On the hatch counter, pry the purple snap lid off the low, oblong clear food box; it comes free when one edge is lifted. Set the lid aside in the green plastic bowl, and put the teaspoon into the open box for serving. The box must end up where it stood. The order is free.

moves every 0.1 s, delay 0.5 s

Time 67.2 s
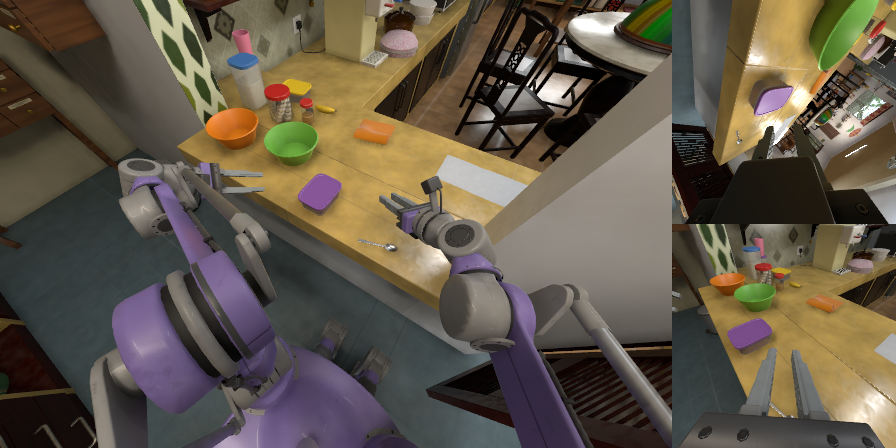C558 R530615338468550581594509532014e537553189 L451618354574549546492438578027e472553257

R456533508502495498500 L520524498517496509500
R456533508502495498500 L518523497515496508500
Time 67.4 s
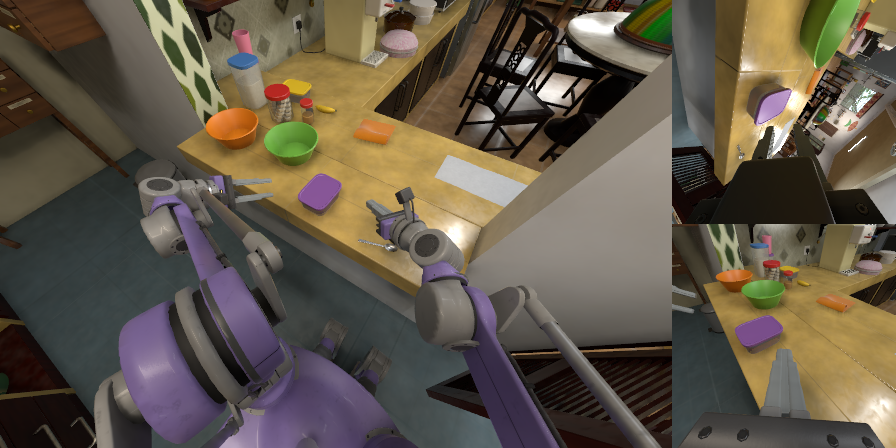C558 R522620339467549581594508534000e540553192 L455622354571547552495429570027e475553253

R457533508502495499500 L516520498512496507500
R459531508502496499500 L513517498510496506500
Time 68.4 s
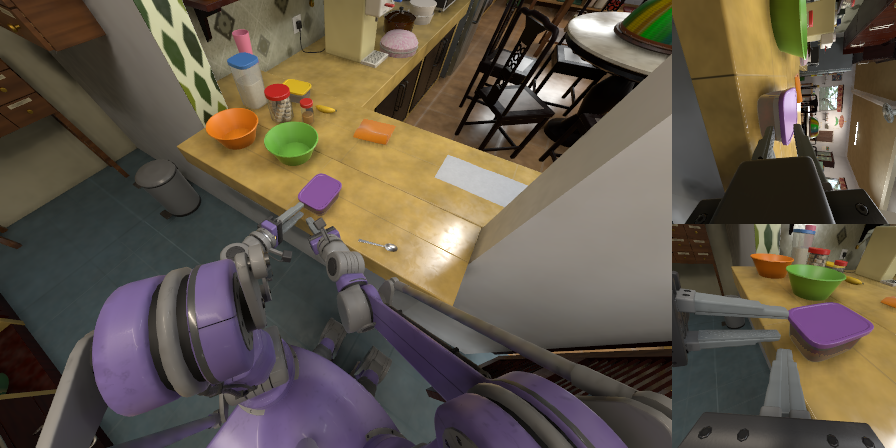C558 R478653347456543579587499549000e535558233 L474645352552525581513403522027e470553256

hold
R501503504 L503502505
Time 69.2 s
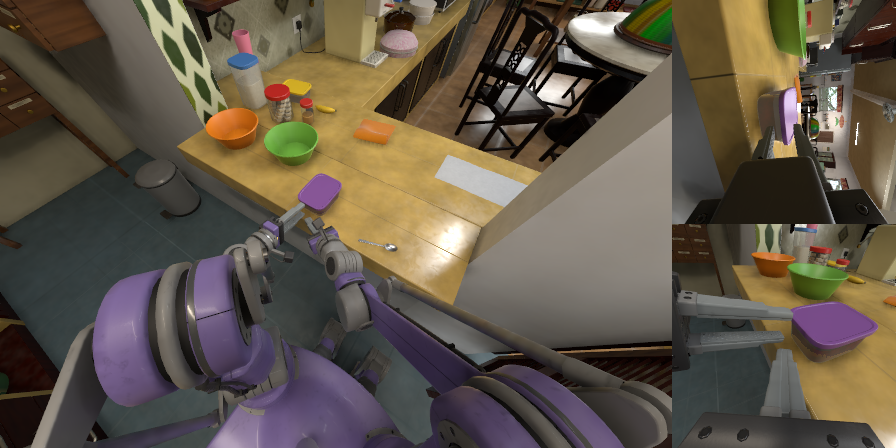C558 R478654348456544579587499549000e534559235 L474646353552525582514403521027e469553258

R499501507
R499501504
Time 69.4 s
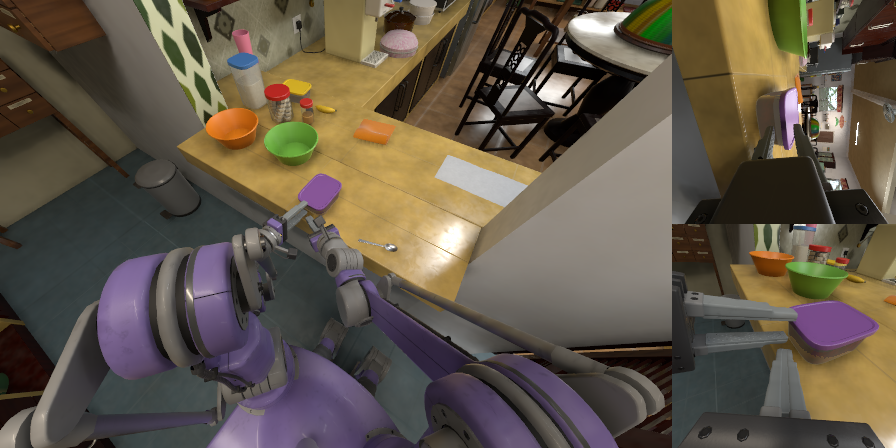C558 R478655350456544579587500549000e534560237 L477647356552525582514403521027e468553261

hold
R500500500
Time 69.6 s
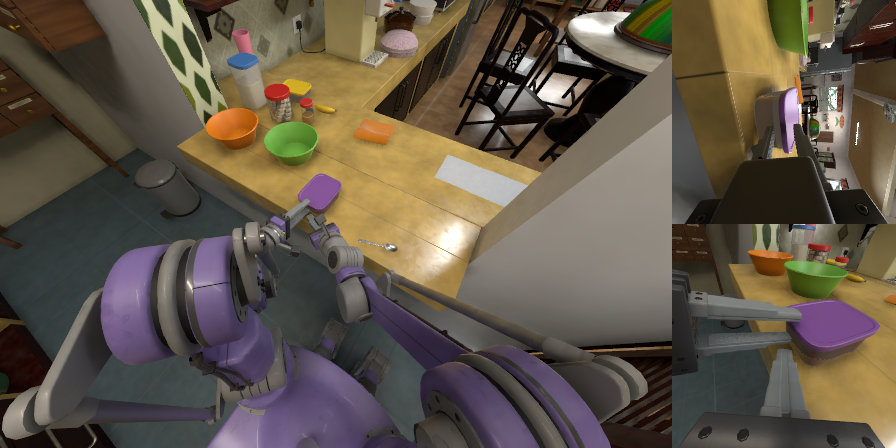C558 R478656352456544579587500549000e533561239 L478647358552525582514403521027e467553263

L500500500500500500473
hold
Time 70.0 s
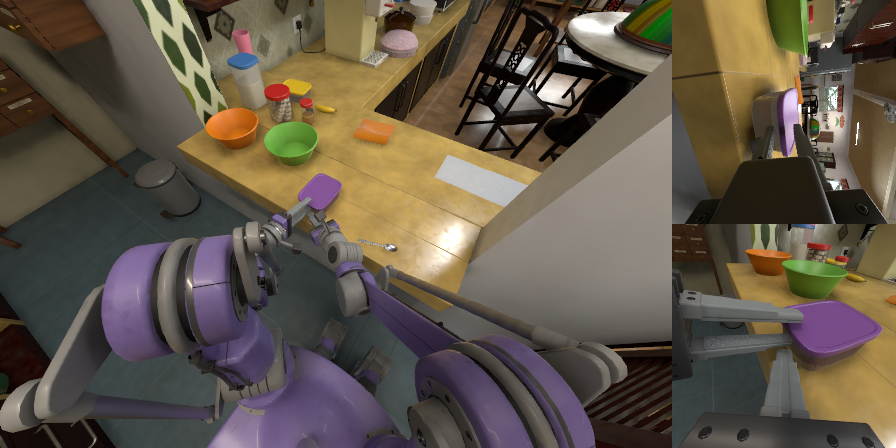C558 R478657355456544579587500549000e533562241 L479647359552525582514403521027e467553263

hold
hold
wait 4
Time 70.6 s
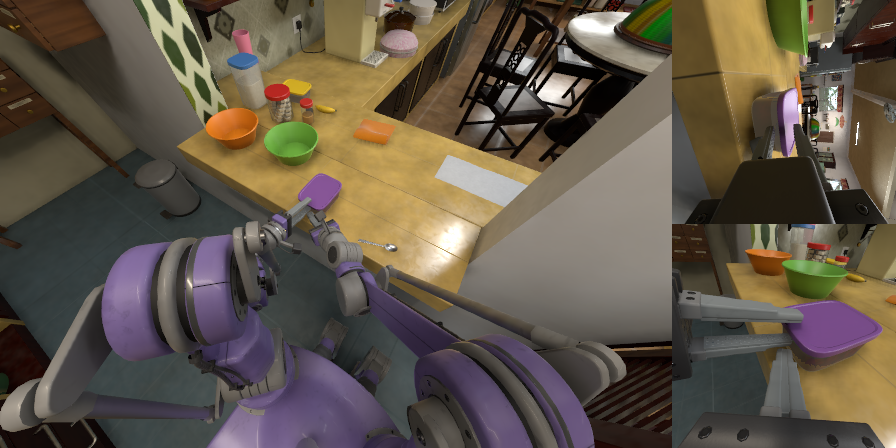C558 R478657355456544579587500549000e533562241 L479647359552525582514403521027e467553263

R496500503
R493500506 L499500500
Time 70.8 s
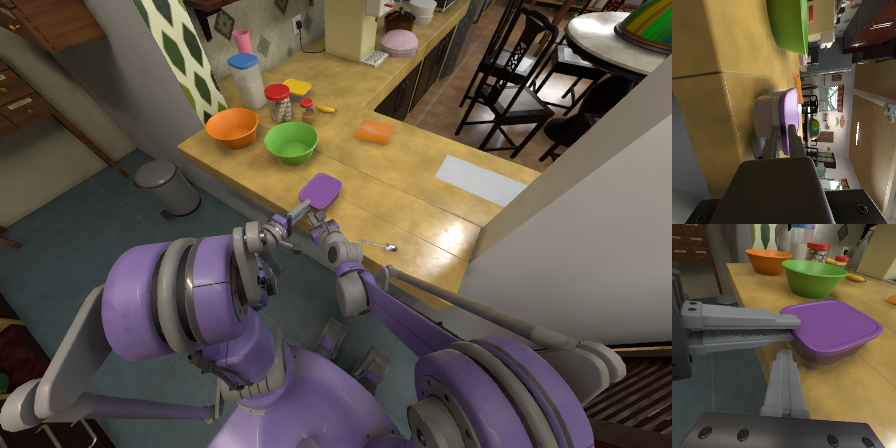C558 R478657355456544579587500549000e533562241 L479647359552525582514403521011e467553263

R496500507 L499500499
R501500506 L499500498
R503500504 L499500497
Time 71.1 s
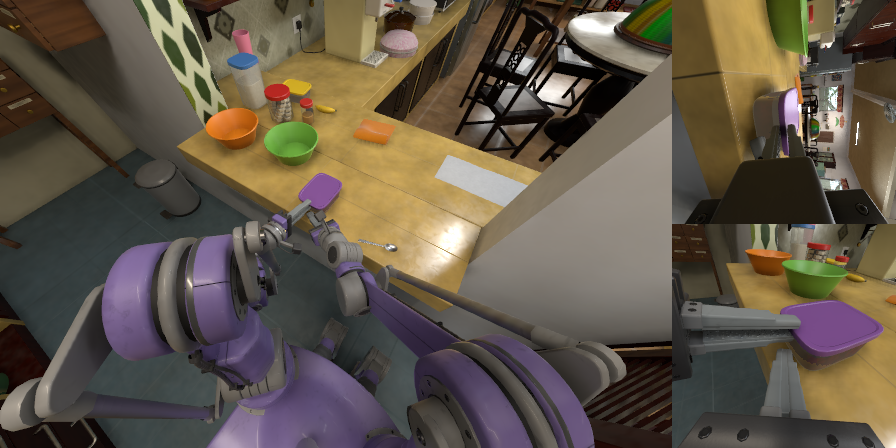C558 R478657355456544579587500549000e533562241 L479647359552525582514403521010e467553263

R504500504 L498499497
L498498497
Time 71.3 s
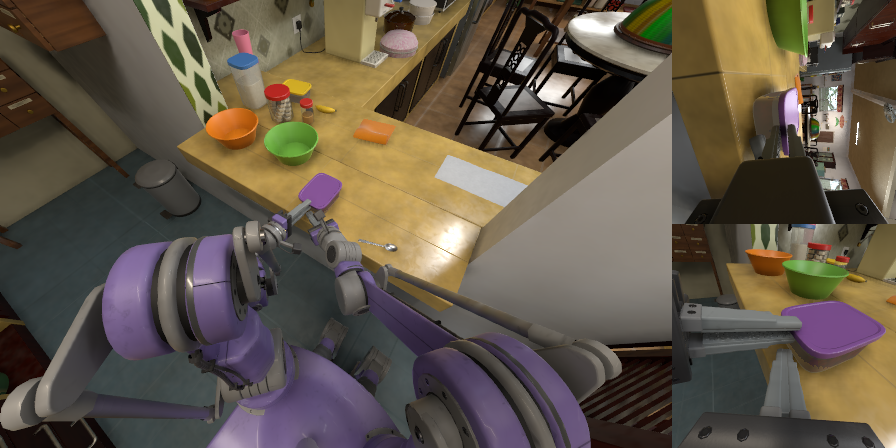C558 R478657355456544579587500549000e532562242 L479647359552525582514403521010e467553264

R503500504 L498496497
L498494496
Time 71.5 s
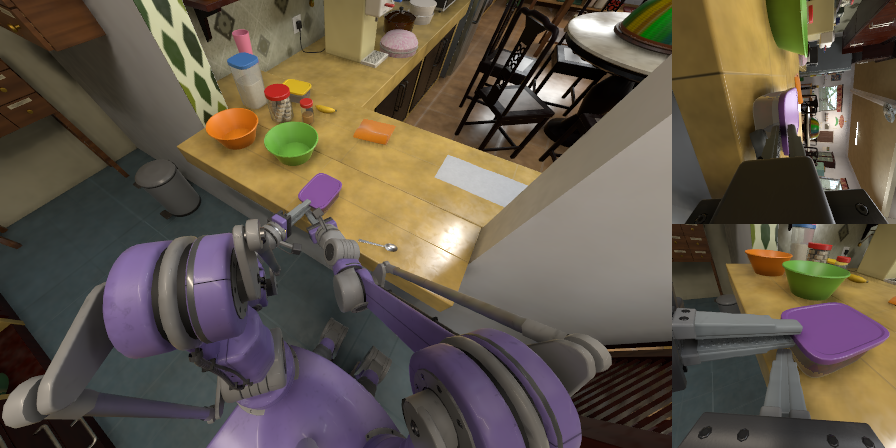C558 R476657357456544579587500549000e532563242 L479647359552525582514403521010e467553264

L498493496
L498493496
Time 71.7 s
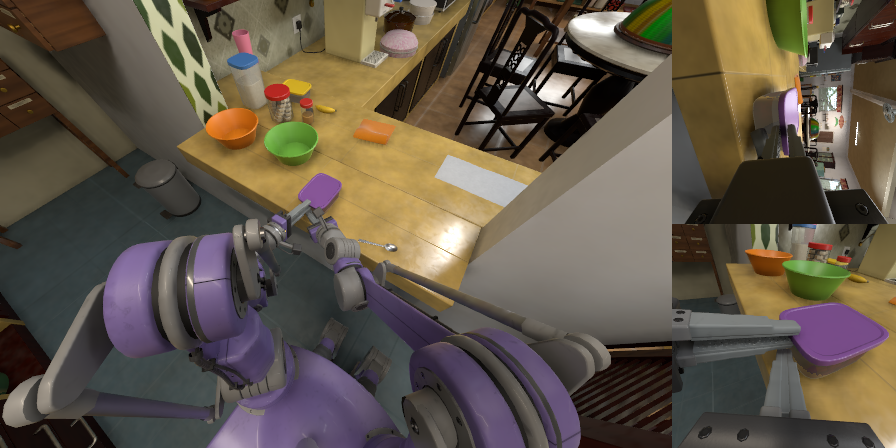C558 R477657357456544578587500549000e532563243 L478647359552525582513403521010e467554264

L499495497
hold
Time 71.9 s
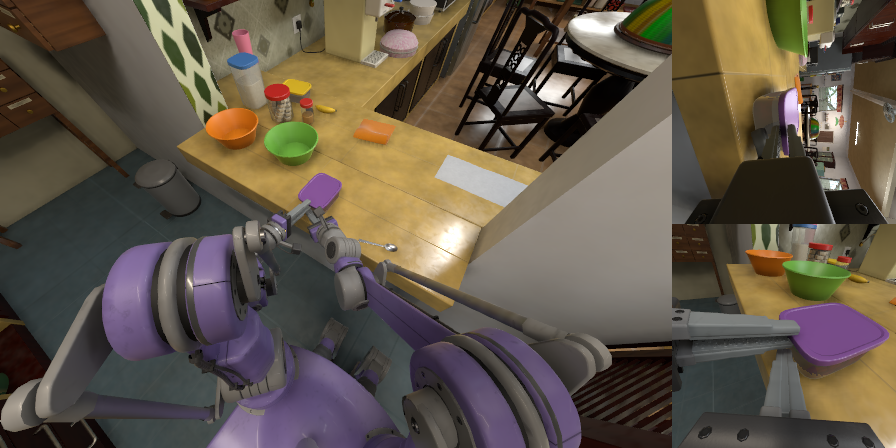C558 R477657357456544578587500550000e532563243 L478647359552525582514403521010e467553263

hold
hold
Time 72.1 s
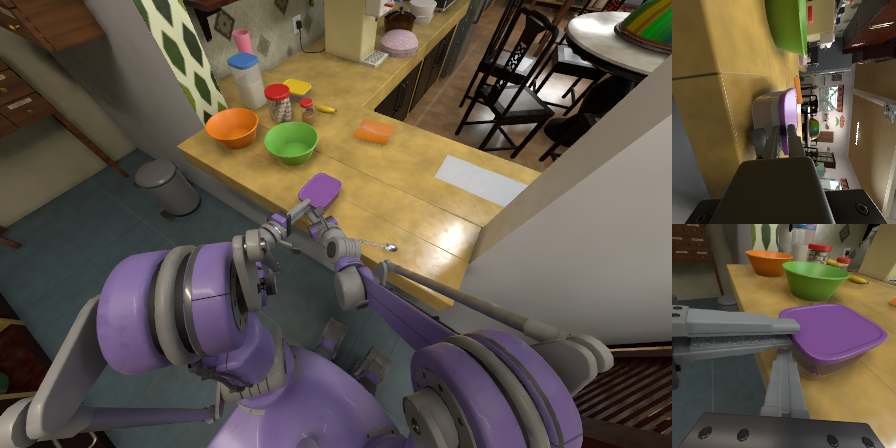C558 R477657358455544578587500550000e532563243 L478646359552525582514403521010e468553261

R502498494 L500493502
R503496485501501500530 L502485507
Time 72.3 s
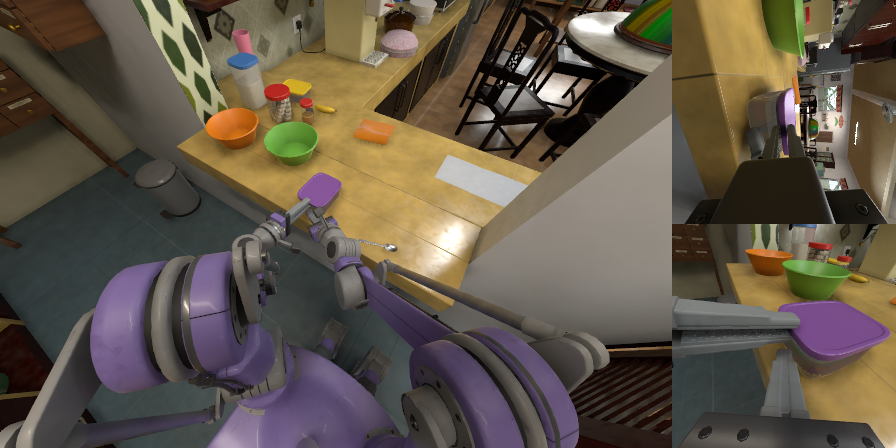C558 R477657358456544578587500549000e532563243 L478644359552525582513403521009e468553258

R512493478500500499500 L503477514
R522492478497498497500 L502472523499499500500
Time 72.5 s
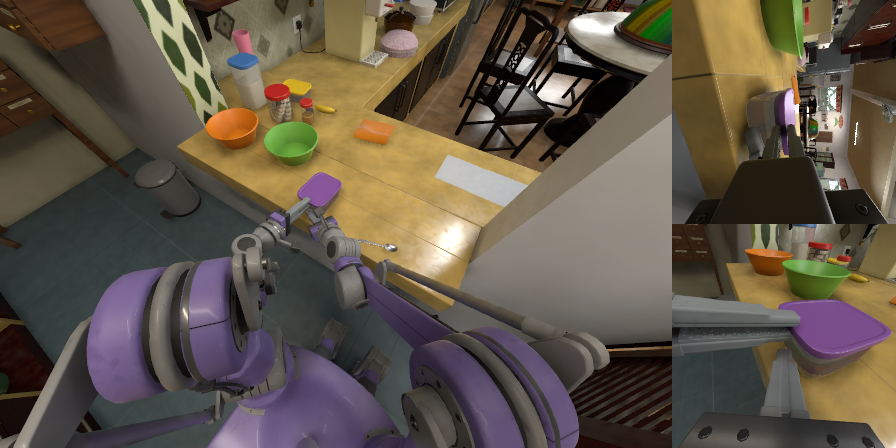C558 R477657358456544578587500549000e532563243 L478644359552525582513403521009e469553257

R524495483492495491500 L494472532496497501500
R521498487488492484500 L485474537493495503500
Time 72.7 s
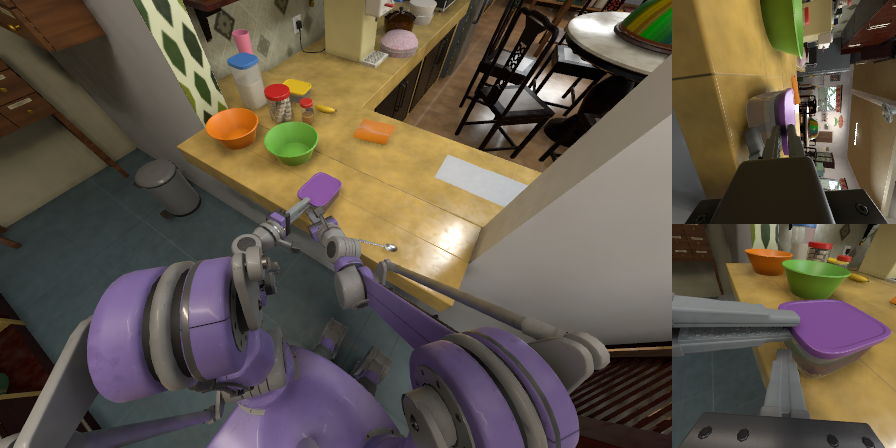C558 R477657358456544578587500549000e532563243 L478644359552525582513403521009e469553257

R520499489485490480500 L479475539492493504500
R522499489483489479500 L477474538491492504500
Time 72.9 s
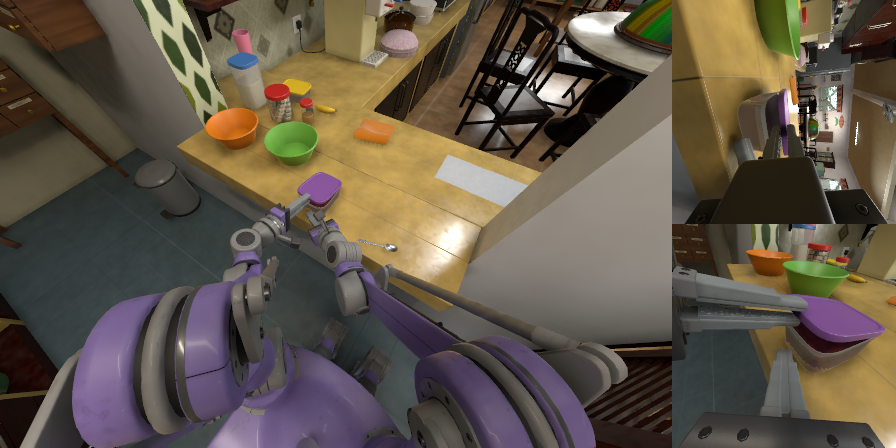C558 R478656354456544579587499549000e533562241 L479640361552526582514403521009e470553251

R523499488483488478500 L478472538491492504500
R523499488483488478500 L478472537492493504500
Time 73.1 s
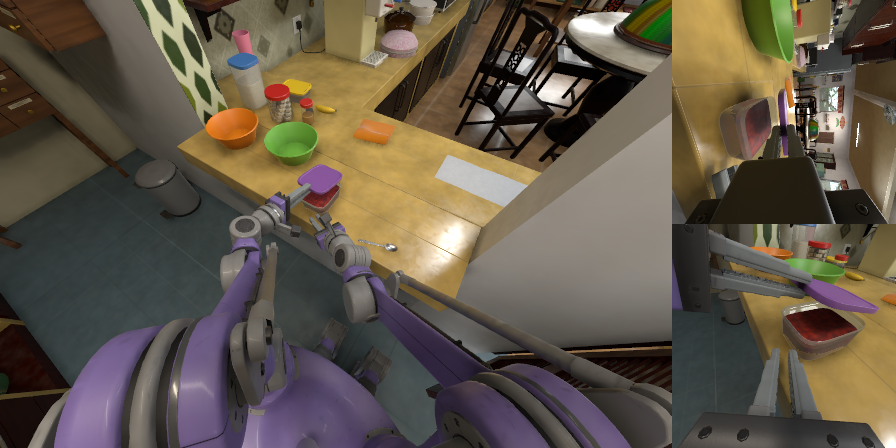C558 R484654349456548576586498551019e535559235 L479633367551527582514404523009e471553245

R524498488483489478500 L477475538491492504500
R524497488483489478500 L476480540491492504500
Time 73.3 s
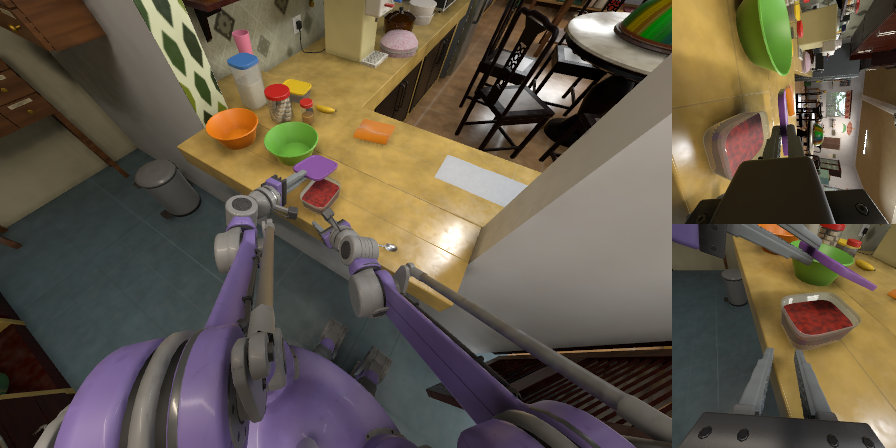C558 R488654346459561567582492557030e538557229 L475628375547534582516406530009e472553243

R524497489482489478500 L476492541491492504500
R525496489482489478500 L476504539491492504500
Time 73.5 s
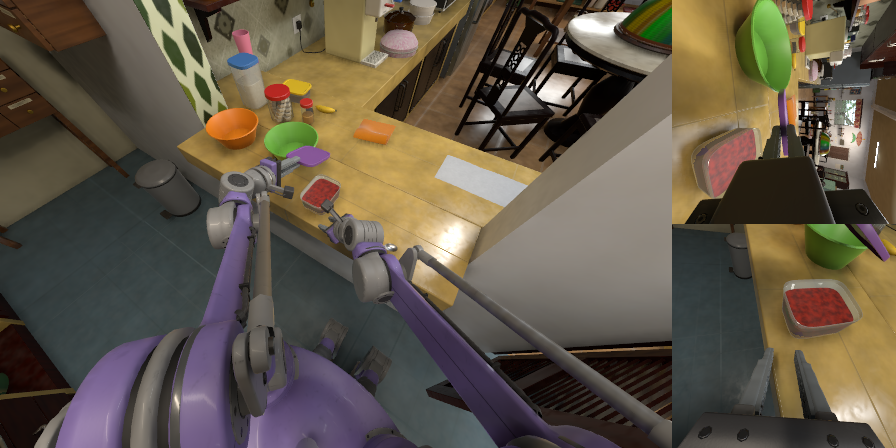C558 R492654345463572558576488563030e539556225 L471623382542539582516408536009e472553243

R525495489483488478500 L481511532492493504500
R524495489483488479500 L488513521495495503500
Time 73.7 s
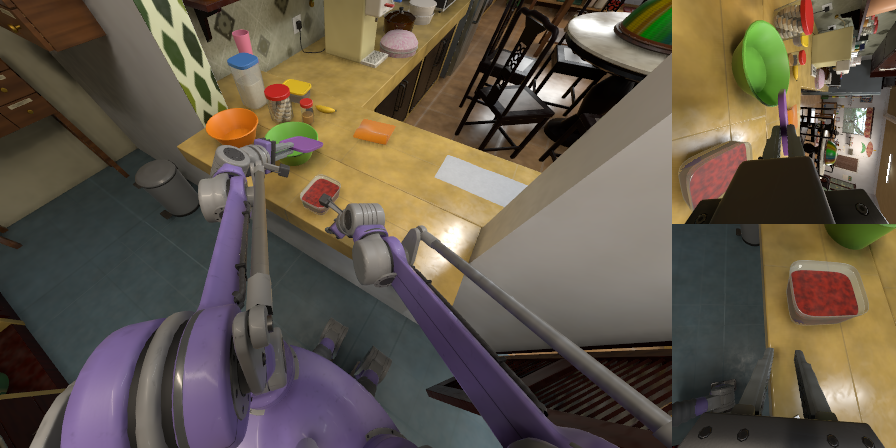C558 R498653341474587542566485574030e539556225 L465616392535548580517412545009e471553246

R522495490484490480500 L494508510498498501500
R519495491487491483500
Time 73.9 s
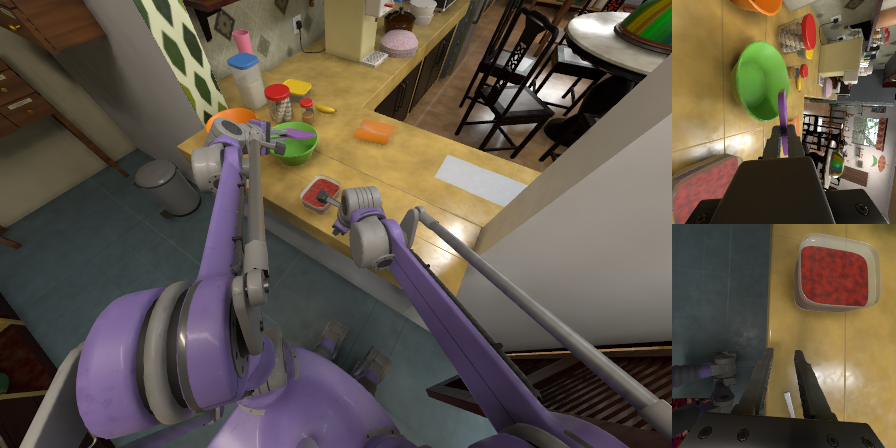C558 R504653338486595528556484581030e538556227 L460612401529555579517416552009e470553253

R515496493490493487500
R511498496493496491500
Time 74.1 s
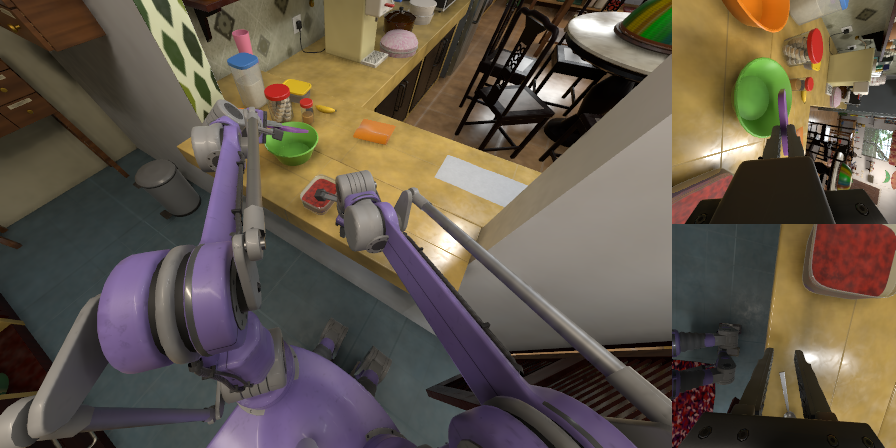C558 R508652336497598517549486586030e537557231 L456613407524560577516420557009e468553261

R505499498496498495500
hold
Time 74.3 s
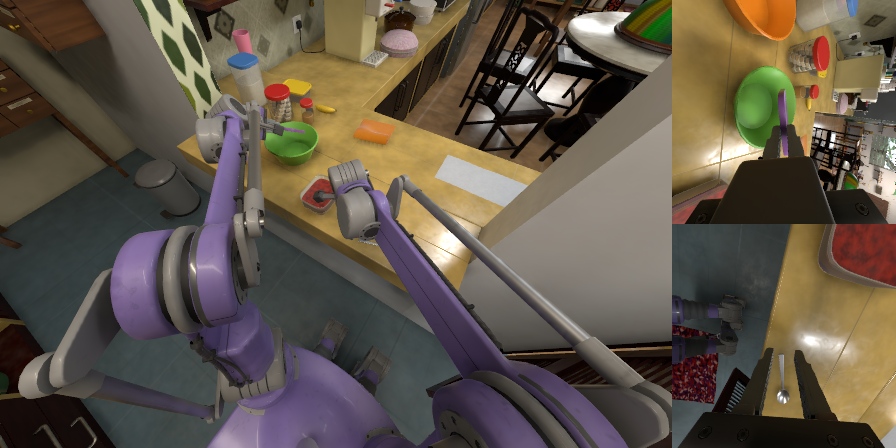C558 R515650333515599502537492593030e535559235 L453617413519564575516423562009e466554267

hold
hold
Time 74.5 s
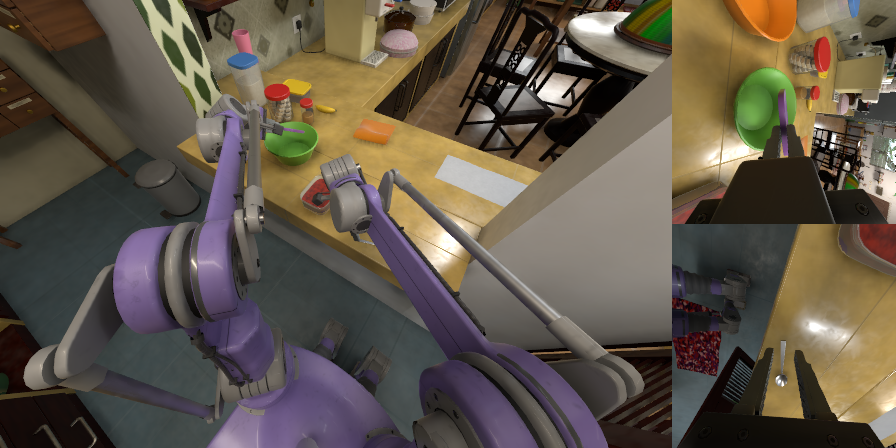C558 R519649331527596495530497595030e533561239 L452617413520564575516423562009e466554268

L500511500
L500523500
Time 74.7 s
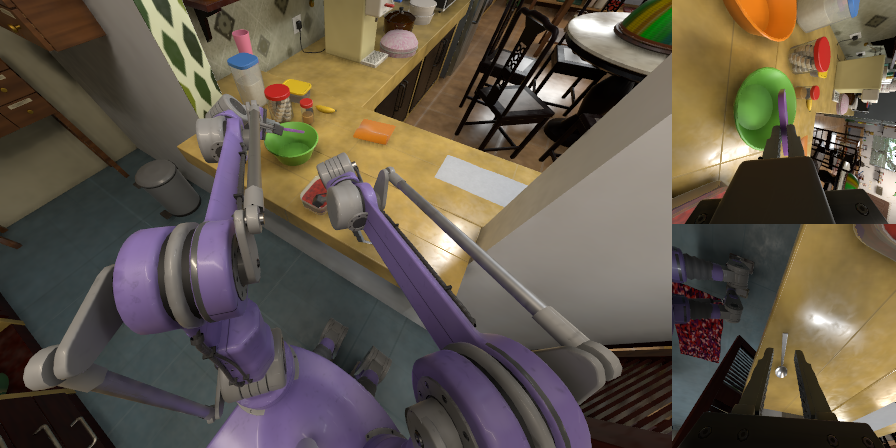C558 R520649331532594491528499596030e532562241 L452617413520564575516423562009e466554268

L500531500
L500533500
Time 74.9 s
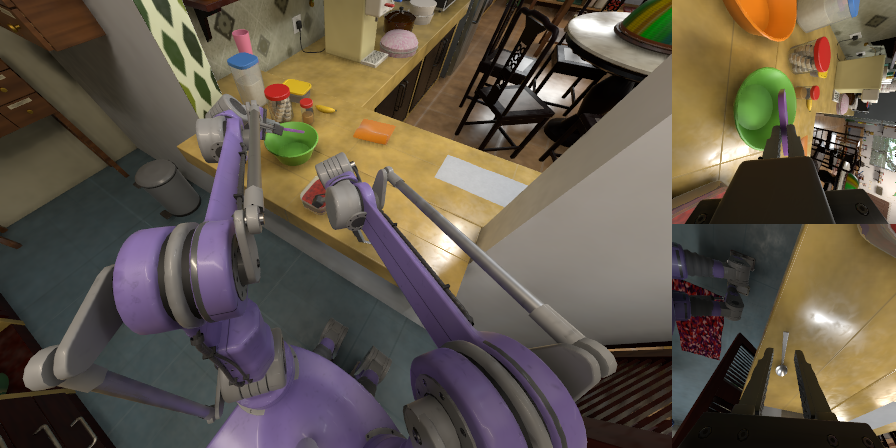C558 R521649331533594491528500596030e532562242 L452617413520564575516423562009e466554268

L500530500
L500525500
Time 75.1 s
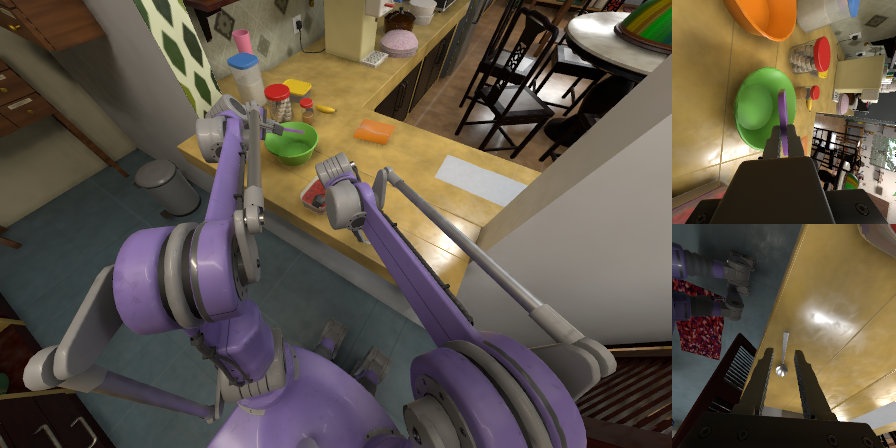C558 R520649331533594491528500596030e532562242 L452617413520564575516423562009e466554268

L500518499
L500512499
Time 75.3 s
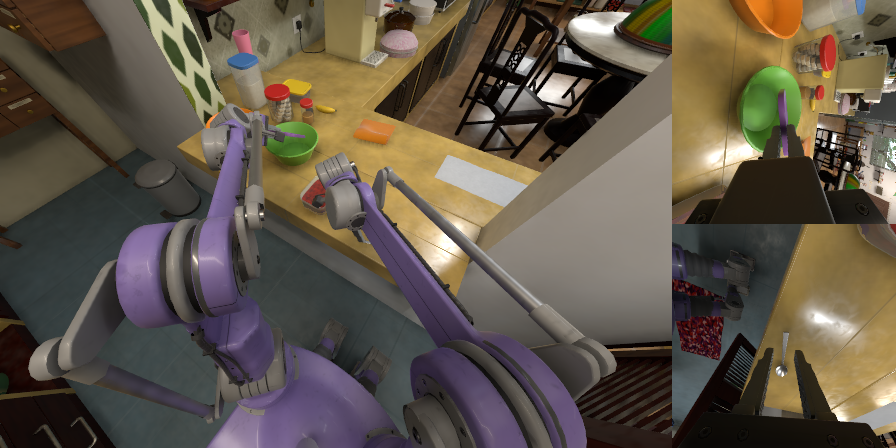C558 R520649331533594491528500596030e532562242 L452623413520563575516423561009e466555269

L500506500
L500502500499500500510
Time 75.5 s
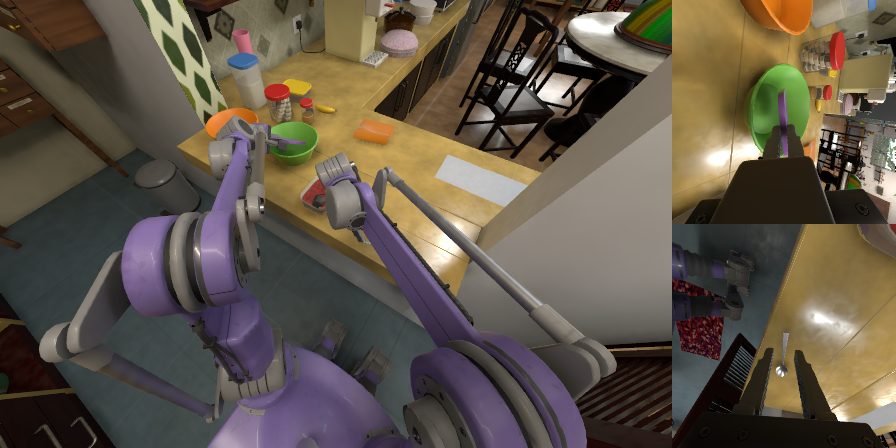C558 R520649331533594491528500596030e532562242 L452631413520563575516423561009e465555272

hold
hold
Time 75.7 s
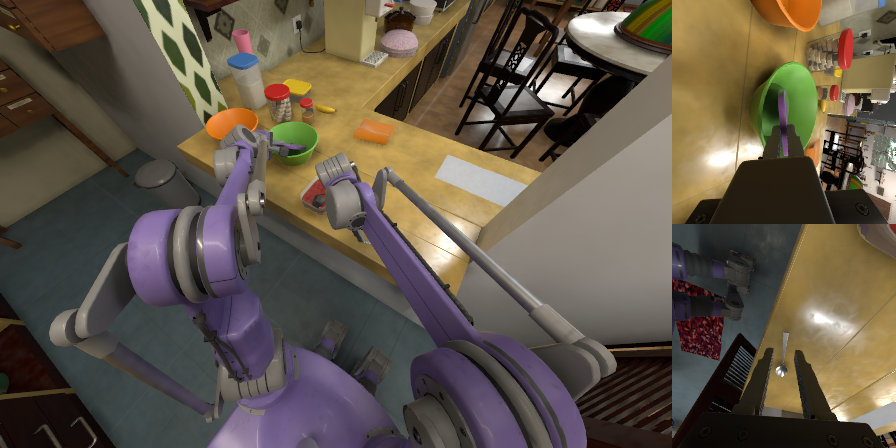C558 R520649331533594491528500596030e532562242 L452635413520563575516423561009e465556274

hold
hold
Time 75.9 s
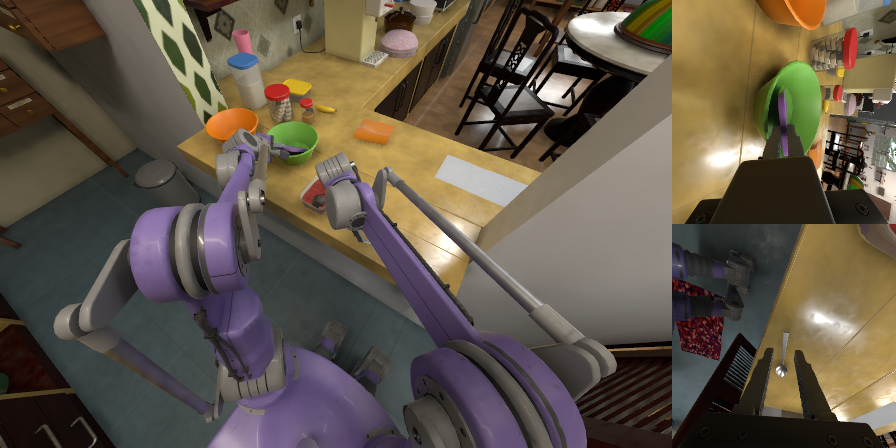C558 R520649331533594491528500596030e532562242 L452638413520563575516423561009e464556275

hold
R502505501 L499493494
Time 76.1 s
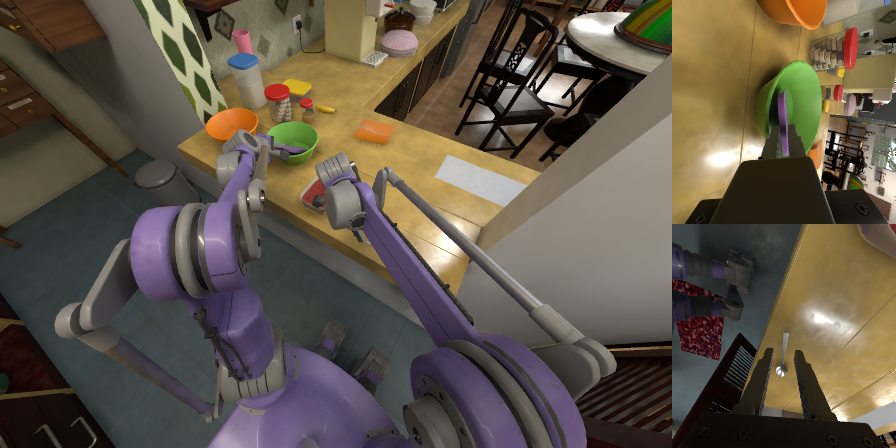C558 R520649331533594491528500596030e532562242 L452638413520564575516423562017e464556275

R503510500 L497485487
R504511499 L495476482
R504510500 L492470480500499501540
R503510500 L481473479497495502540
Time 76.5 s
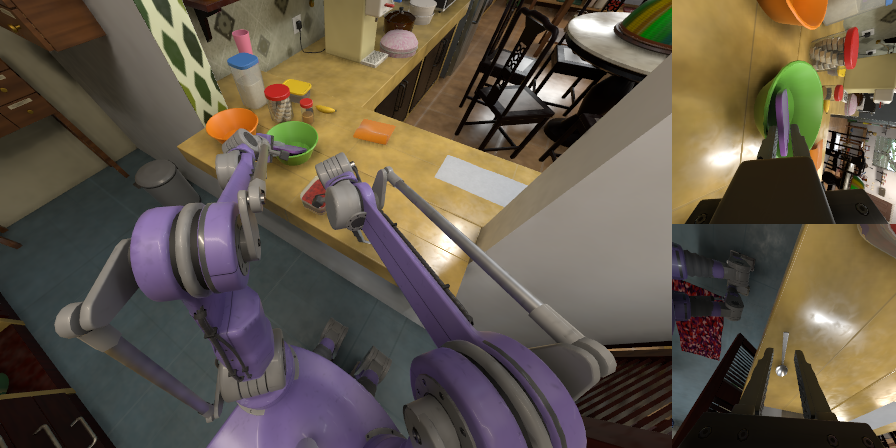C558 R520649331533594491528500596030e532562242 L452638413520564574516423562018e464556276

R503509500 L468481479493490504540
R503509500 L458488479490487506540
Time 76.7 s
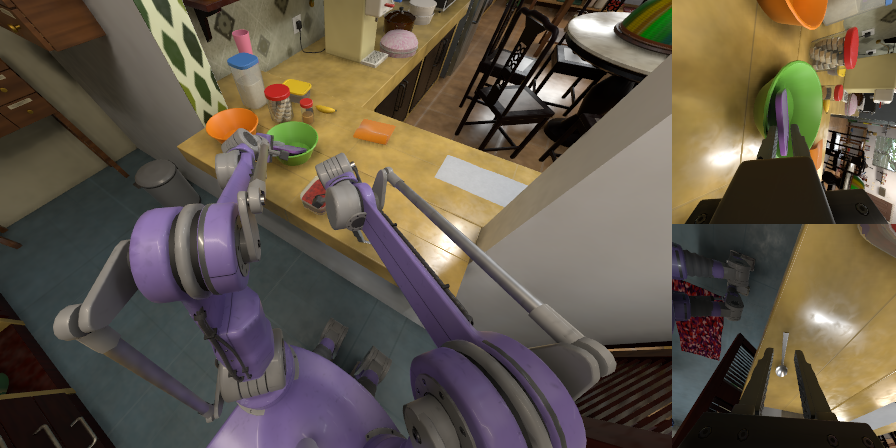C558 R521649331533594491528500596030e532562242 L452637412520564574516423562018e465556274

R502508500 L455493480489486507532
R501507500 L455495480490486506500
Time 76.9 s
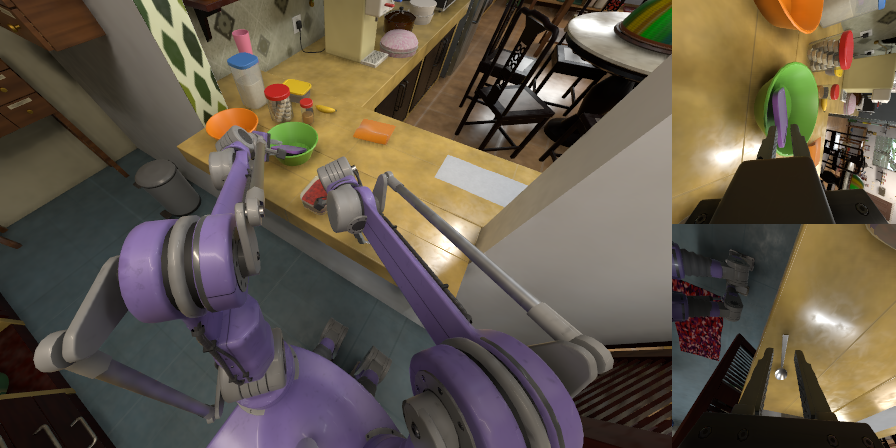C558 R522652331533594491528500596030e532562242 L451632408520564574516423562019e466554269

R501506500 L458496481490486506500
R502505499 L466496485492489505500
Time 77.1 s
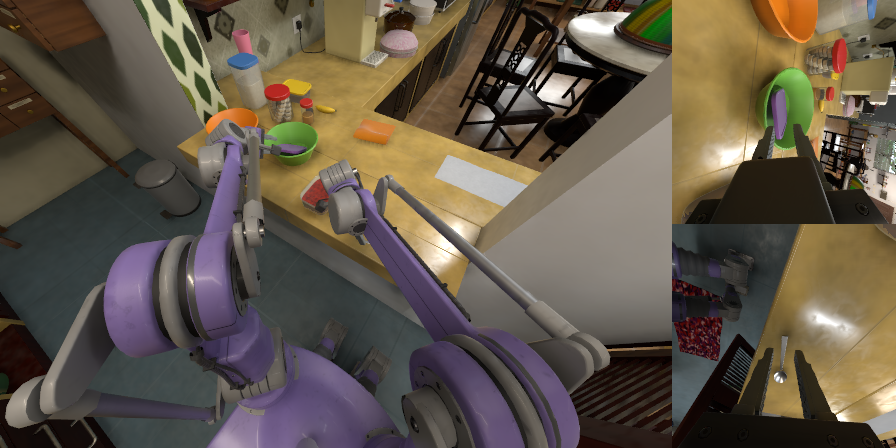C558 R522654331533594491528500596030e532563243 L447625403516566574515425564034e467553263

R502505499 L476497490494492504500
L487499494
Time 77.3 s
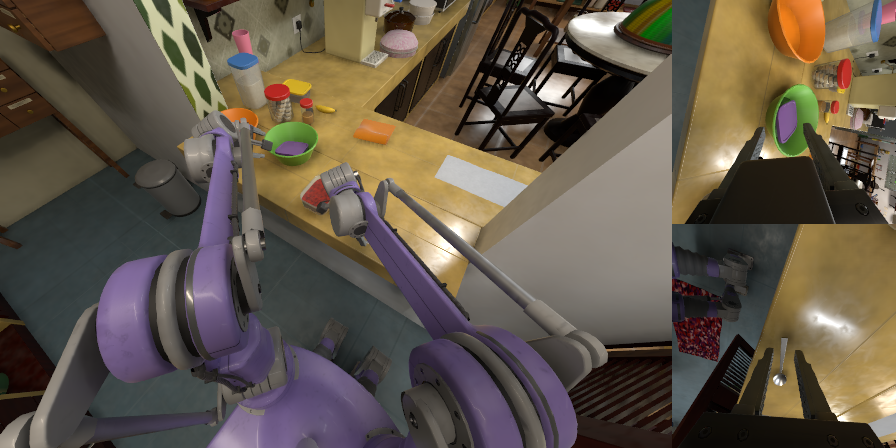C558 R523656331533594491528500596030e532563244 L438622398506572569512430571063e468553260

L496500498499498501500
hold
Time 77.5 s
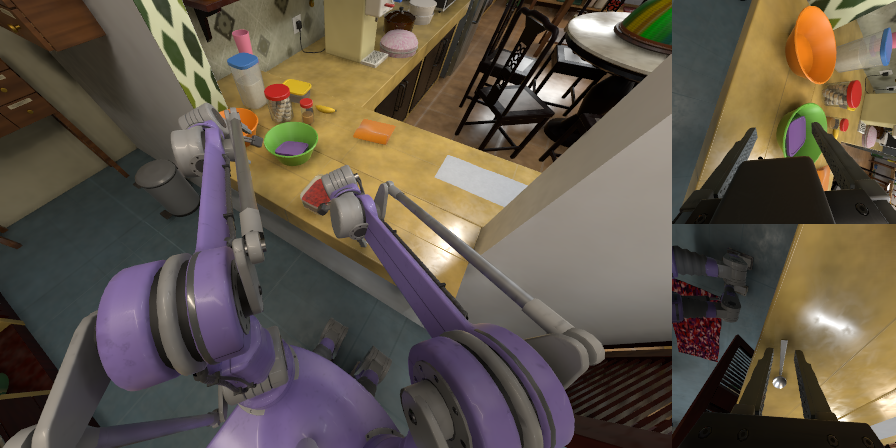C558 R523658331533594491528500596030e532563244 L429621394496577564507436577080e468553259

hold
R500501500500500500470
